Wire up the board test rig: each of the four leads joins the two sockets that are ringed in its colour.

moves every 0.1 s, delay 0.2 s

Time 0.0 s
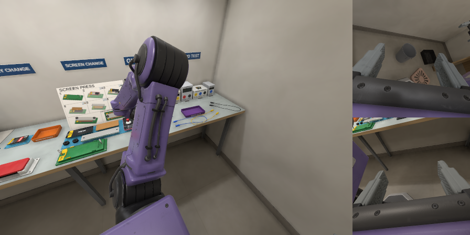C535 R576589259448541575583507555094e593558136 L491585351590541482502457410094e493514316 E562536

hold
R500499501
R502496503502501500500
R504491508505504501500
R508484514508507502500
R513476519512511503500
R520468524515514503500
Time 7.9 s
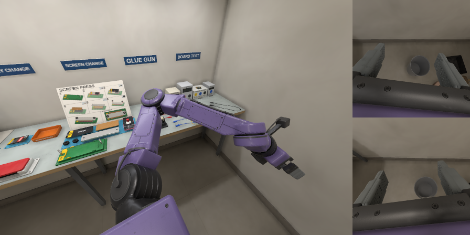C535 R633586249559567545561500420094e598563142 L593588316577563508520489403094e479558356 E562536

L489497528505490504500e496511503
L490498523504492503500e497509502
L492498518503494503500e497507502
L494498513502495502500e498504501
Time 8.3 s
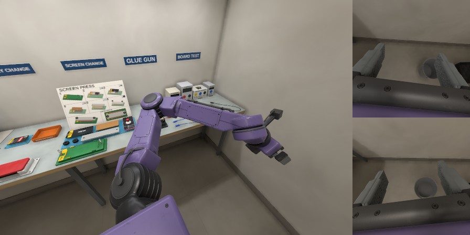C535 R633586249559567545561500420094e598563142 L589587327572566522531497405094e478561357 E562536

L496499508
hold
hold
hold
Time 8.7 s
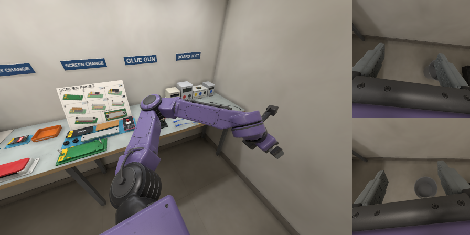C535 R633586249559567545561500420094e598563142 L587586331570567527536500407094e477563357 E562536

hold
B501500505
B503500516
B505500531
R500500502 B507500544
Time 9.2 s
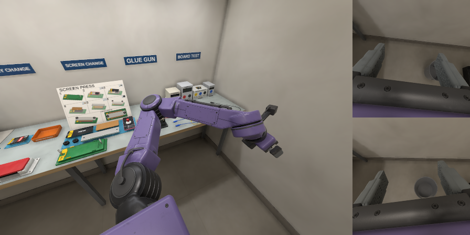C535 R633586250559567545561500420094e599563143 L587586331569567527536500407094e476562358 E562536

L499501502 B510500554
R499500502 B512501563
L499500501 B512501570
L499500501 B513501574
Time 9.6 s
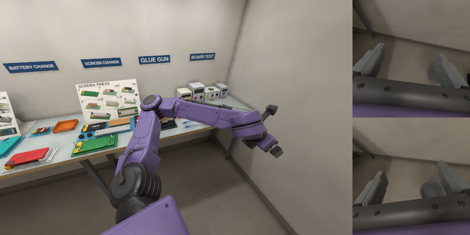C535 R633586250559567545561500420094e601563145 L587586331569567527536500407094e474563357 E562536

R499500501 B513501575
B513501574
B512501571
B512501565
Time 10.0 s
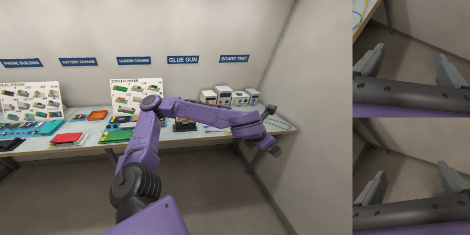C535 R633586250559567545561500420094e601562145 L587586331569567527536500407094e473563357 E562536

B510501556
R500499499 B508501545
B506500534
R500499498500500500500 L500499498 B504500521
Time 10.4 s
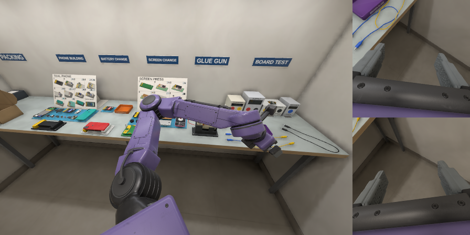C535 R633587250559567545561500420094e599562144 L587586331569567527536500407094e475563357 E562536

R500500498 B502500509
R500500497 L502500498 B505500504
B513500508
B523501516
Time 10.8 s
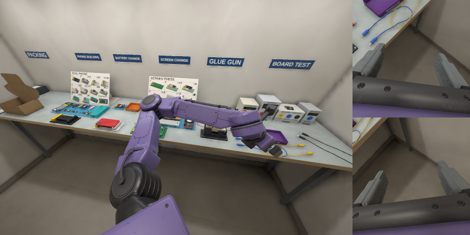C535 R633586250559567545561500420094e599562142 L587586331569567527536500407094e477563357 E562536

B531501523
R502502504 L501502504 B539501527
B546501531
B553502537
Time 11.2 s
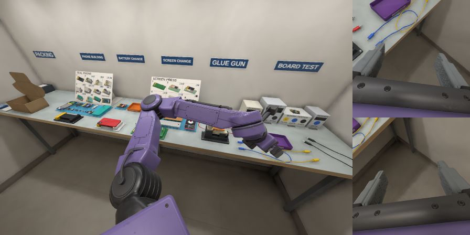C535 R633586249559567545561500420094e601563144 L587586331569567527536500407094e478562358 E562536

B558502542
B563503545
R501500502 B567503547
B569503549
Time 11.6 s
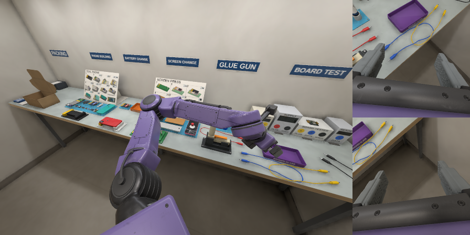C535 R633586250559567545561500420094e603563146 L587586331569567527536500407094e477563359 E562536

B570503549
B569503550
B568503549
B566503548
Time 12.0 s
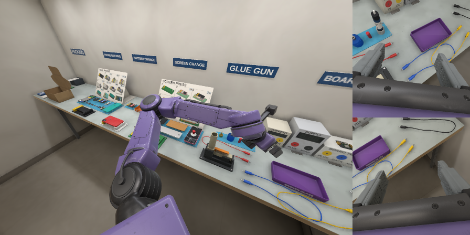C535 R633586250559567545561500420094e603562146 L587586331569567527536500407094e477563359 E562536

B563503545
B558503541
B553502537
B546502532
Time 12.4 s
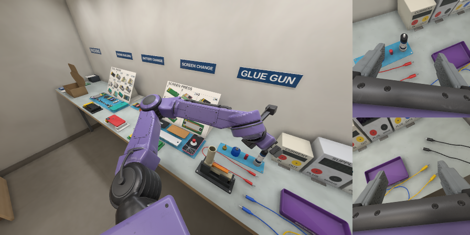C535 R633586250559567545561500420094e601562145 L587586331569567527536500407094e477563358 E562536

B539502527
B531501522
B523501514
R498499497 L499499498 B513501509
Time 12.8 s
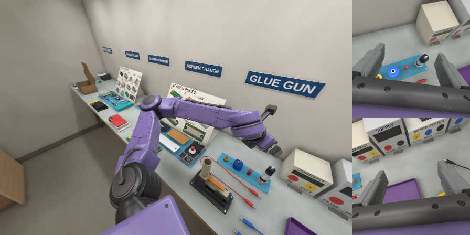C535 R633586250559567545561500420094e599562143 L587587331569567527536500407094e477563358 E562536

hold
hold
hold
hold
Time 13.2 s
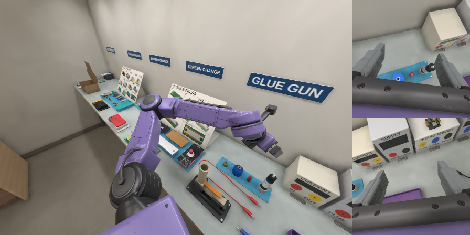C535 R633587249559567545561500420094e597563141 L587587331569567527536500407094e476562357 E562536

hold
L501500500
hold
hold
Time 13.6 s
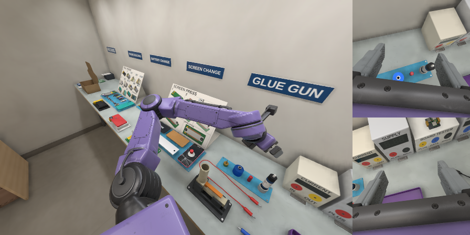C535 R633586249559567545561500420094e598563141 L587587331569567527536500407094e477562357 E562536

hold
B500500500
E492501
E471505
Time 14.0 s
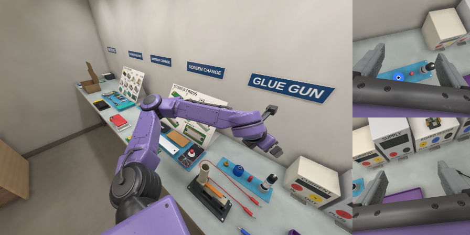C535 R633586249559567545561500420094e598563142 L587586331569567527536500407094e477562357 E562536

E441510
E408515
E379519
E359523
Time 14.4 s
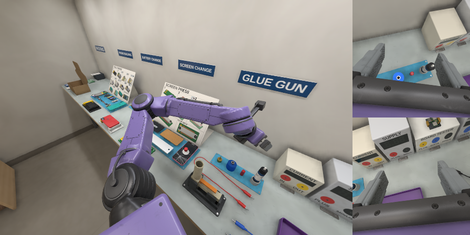C537 R628586269552567553572500430094e610562157 L571586342565567537550500413094e459562352 E553537

E348524
E348525
E359523
E381519
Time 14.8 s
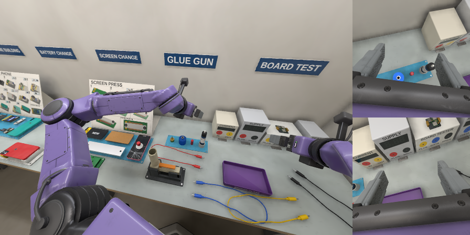C542 R585584334513567573598500483094e632560231 L496584363533567567590500456094e397560307 E519543

E411514
E445509
hold
hold
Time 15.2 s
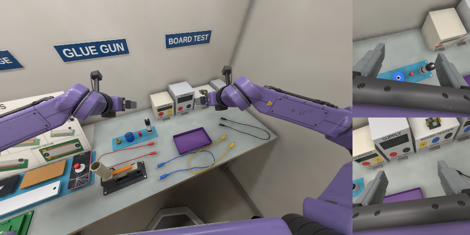C547 R526583362476567571595500532094e617559294 L434582345497567574600500504094e374559249 E490547

hold
hold
hold
hold
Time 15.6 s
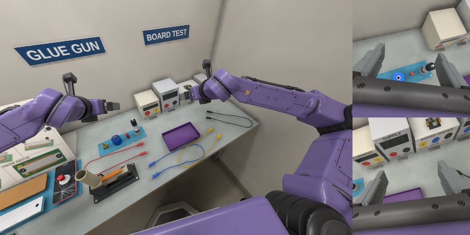C548 R518582363472567569593500538094e613559301 L427582341492567574599500511094e373558241 E487548

R503504498500504500460
R506510496500508500460
R510517493500515500460
R514522491500520500476
R516526489500523500500
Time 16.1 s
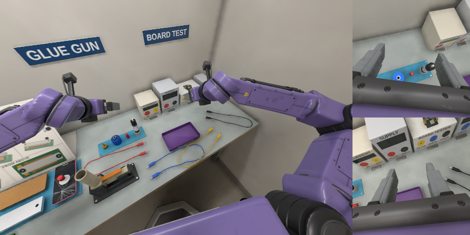C548 R520585362477567571595500531033e613558301 L427582341492567574599500511094e373558241 E487548

R518527488500525500500
R518528488501525500500
R518528487501526500500
R518529487500526500500
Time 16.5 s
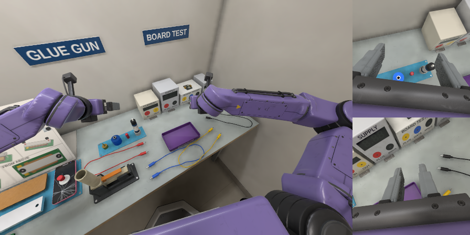C547 R525593359496567574600500505030e610557304 L427582341492567574599500511094e373558241 E487548

R518529486500526500500
R518529486500525499500
R518529485500525499500
R518528485500525499500
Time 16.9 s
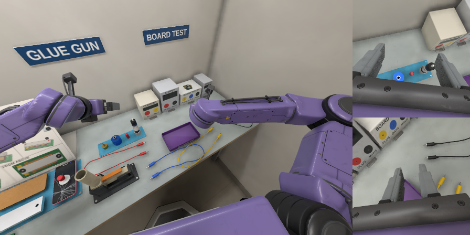C548 R531603355517566573597501477030e605556308 L427582341492567574599500511094e373558241 E487548

R518528485500526500500
R518528485500526500500
R518529485500526500500
R517530486500524500500
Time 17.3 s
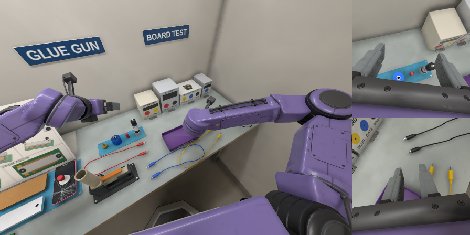C547 R537612350537566565587500451030e598555312 L427582341492567574599500511094e373558241 E487548

R516531488500523499500
R513531492500518499500
R509527497500513500500
R506519499500508500500
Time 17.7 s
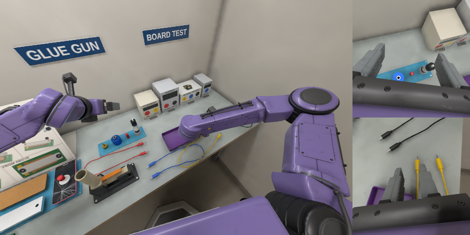C547 R542622346552566554572500430030e592557316 L427582341492567574599500511094e373558241 E487548

hold
hold
R500501500
hold
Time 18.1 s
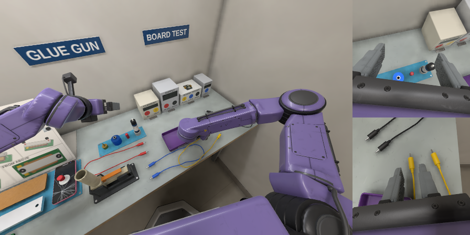C548 R543626346556566550567500425030e591559317 L427582341492567574599500511094e373558241 E487548

hold
R505504505
R511508510
R516513514
R517515516
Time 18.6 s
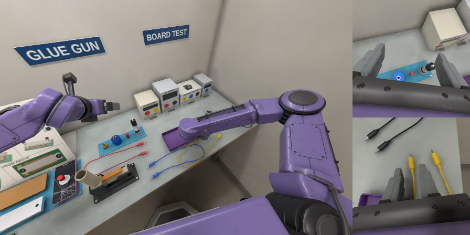C547 R545627347556566550567500425030e592560317 L427582341492567574599500511094e373558241 E487548

R514517513
R510516509
R506512505
R503508502
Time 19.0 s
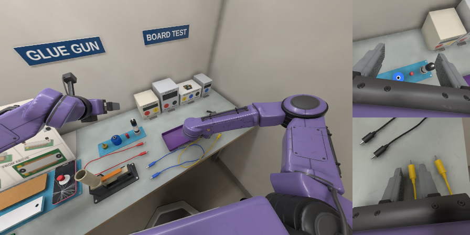C548 R549632352556566550567500425030e595564316 L427582341492567574599500511094e373558241 E487548

hold
hold
hold
R500500500500500500470
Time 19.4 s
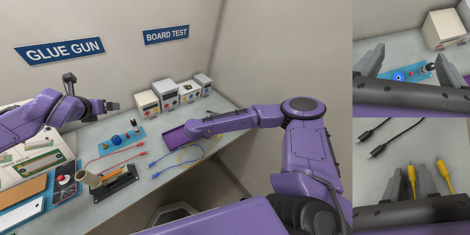C548 R550634352556566550567500425030e596565316 L427582341492567574599500511094e373558241 E487548

hold
hold
hold
hold
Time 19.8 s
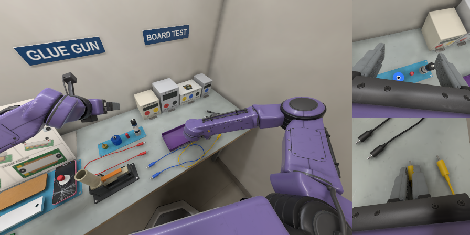C547 R550634352556566550567500425011e596565316 L427582341492567574599500511094e373558241 E487548

hold
R497490501500497500500
R492479503500494500500
R482467506500488500500
R473462508500483500500
R464468510500479500500
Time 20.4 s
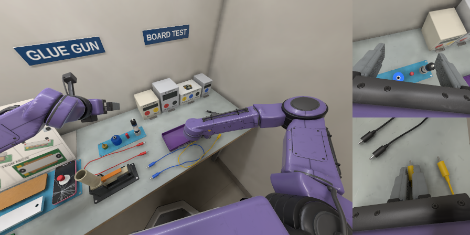C548 R548631353554566552570500428011e596562315 L427582341492567574599500511094e373558241 E487548

R458479511500477500500e492497504
R454489511500476500500
R453495511500475500500
R452497511500475500500
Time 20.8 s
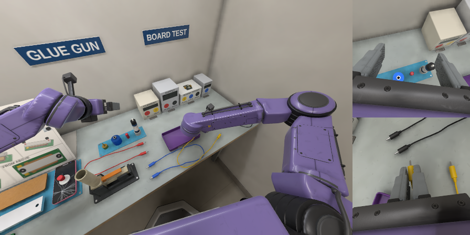C547 R537622356541566563584500445011e594560316 L427582341492567574599500511094e373558241 E487548

R452498511500475500500
R451499510500475501500
R451499510500475501500
R451500510500475501500
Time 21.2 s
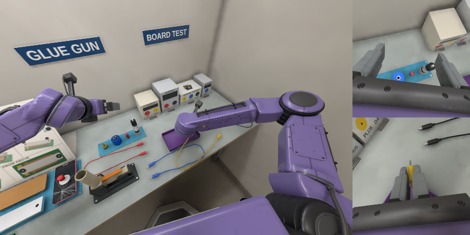C547 R522621359523566571595499470011e589562318 L427582341492567574599500511094e373558241 E487548

R451499510501475501500
R452499509500476500500
R452499508500476501500
R451499508500475501500
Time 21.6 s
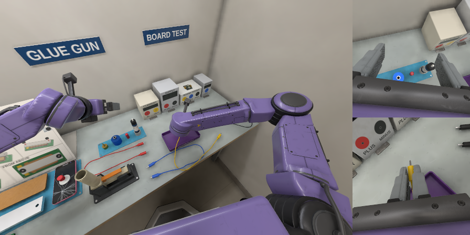C548 R506620362503566575600500496011e586564320 L427582341492567574599500511094e373558241 E487548

R452499508500475501500
R453499508500476500500
R456500508500477500500
R460503511500480501500
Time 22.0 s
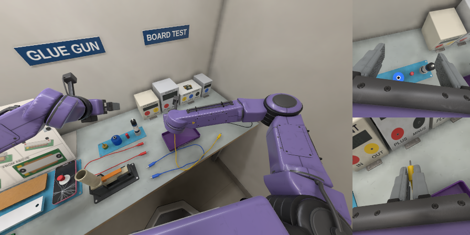C548 R491620365483566573597500523011e582567322 L427582341492567574599500511094e373558241 E487548

R466507514501482501500
R474510517501486501500
R481512517500489501500
R489509513
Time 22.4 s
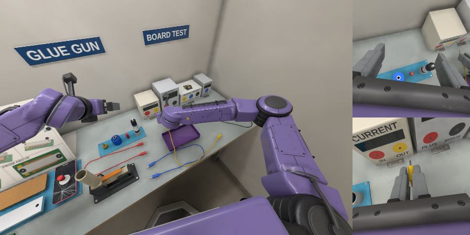C547 R478621368468566568590499543011e578570323 L427582341492567574599500511094e373558241 E487548

hold
hold
hold
hold
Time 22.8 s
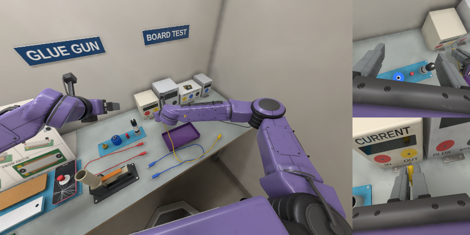C548 R474624372462566565587500550011e577572323 L427582341492567574599500511094e373558241 E487548

R499500503500498500500
R497500506500497500500
R495499509
R494500510
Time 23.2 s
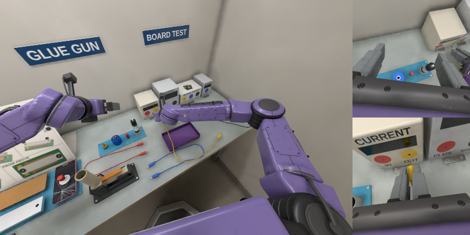C547 R474624372461566564586500551011e577573323 L427582341492567574599500511094e373558241 E487548

R494500511
R494500512
R494499513
R494499514
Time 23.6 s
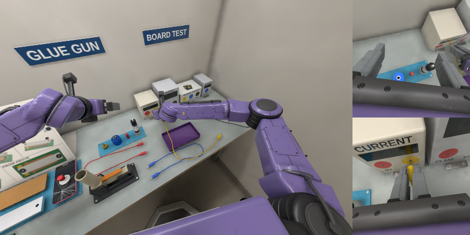C547 R472624376461566564585500552012e575573324 L427582341492567574599500511094e373558241 E487548

R494499514501500500500
R494499516
R494500515
R496500511
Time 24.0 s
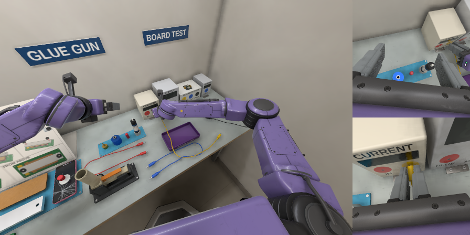C547 R470624379461567563585500553012e572573325 L427582341492567574599500511094e373559242 E487548

R497500508
R499500504
R500499500
R501499498
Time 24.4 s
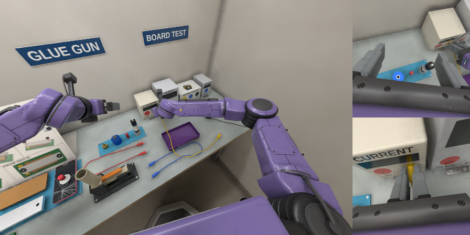C547 R470624379461567563585500552011e572573325 L427582341492567574599500511094e373559242 E487548

hold
R500499498
hold
R500499498
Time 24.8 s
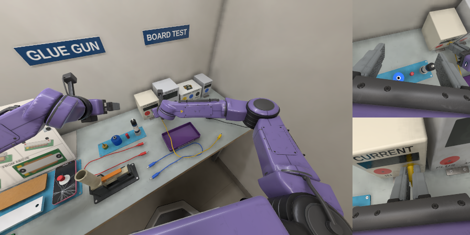C548 R471624378461566564585500552011e573573324 L427582341492567574599500511094e373558241 E487548

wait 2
R500499499500499500518
hold
R500499500
hold
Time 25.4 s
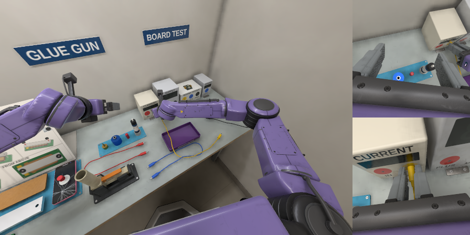C548 R471624378461566564585500553029e573573324 L427582341492567574599500511094e373558241 E487548

hold
hold
hold
R500500499
hold
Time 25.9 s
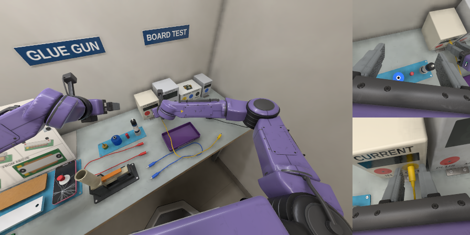C547 R471624378460566564585500553029e573573324 L427582341492567574599500511094e373558241 E487548

hold
R504491495500503500500e501499500
R509482489500507500500e504492499
R519473481500513500500
R530471474500518500500
R540479472500521500500
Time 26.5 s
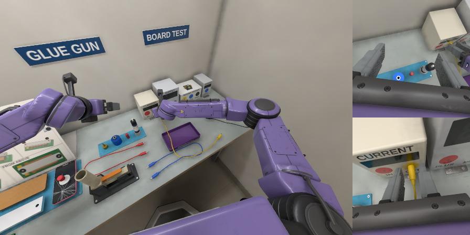C548 R472621376463566565587500549029e575571324 L427583341492567574599500511094e373559241 E487548

R547490473500524500500
R550499475500525500500
R552503476500525499500
R552504475499525499500
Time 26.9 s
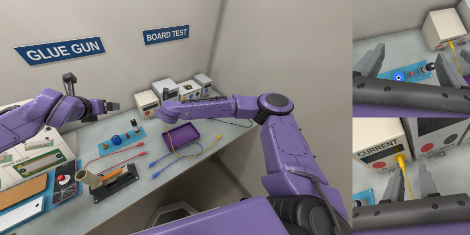C547 R485614368478566572596500529029e580565322 L427582341492567574599500511094e373558241 E487548

R553505475499525499500
R554505474499526500500
R554506475500526500500
R553505474500526499500
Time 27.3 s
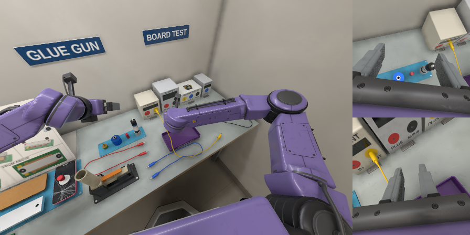C547 R501615360498566575600500502029e585561320 L427582341492567574599500511094e373558241 E487548

R553505474500526499500
R553505473499526499500
R553505473499526500500
R553506472499526500500
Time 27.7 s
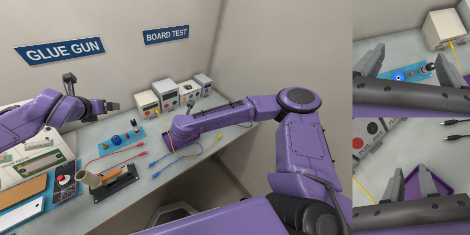C548 R518617352519566573597500475029e589557317 L427582341492567574599500511094e373558241 E487548

R553506472500526499500
R552505472500525499500
R551506472500525499500
R548509475499524500500
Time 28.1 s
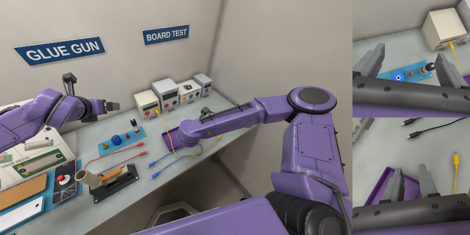C548 R535619344538567565586501449029e594555314 L427582341492567574599500511094e373558241 E487548

R543513478499523500500
R533517486499519499500
R521520492500514499500
R511515497
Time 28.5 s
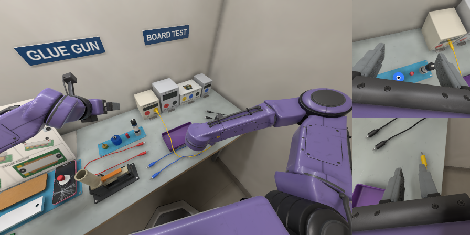C547 R550622336552567553571501429029e600556311 L427582341492567574599500511094e373558241 E487548

R505509499
hold
hold
hold
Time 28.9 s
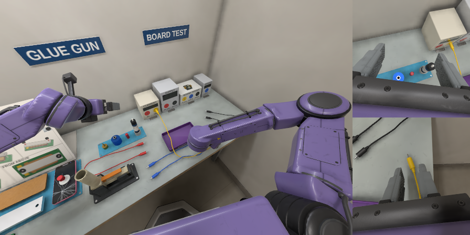C548 R554626335558566548564500423029e600558312 L427582341492567574599500511094e373558241 E487548

hold
R505504505
R510508509
R516513513
R518515515
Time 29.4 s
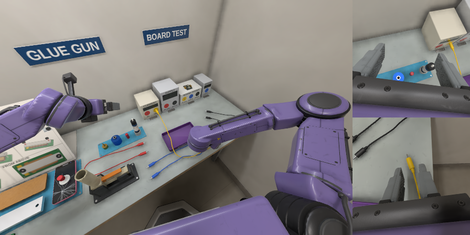C547 R554627336558566548564500423029e601558311 L427582341492567574599500511094e373558241 E487548

R515516513
R510516509
R506512505
R503508502
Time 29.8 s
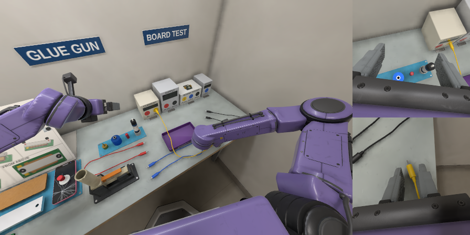C548 R559632340558566548564500423029e604562309 L427582341492567574599500511094e373558241 E487548

R501504500
hold
hold
R500500500500500500470
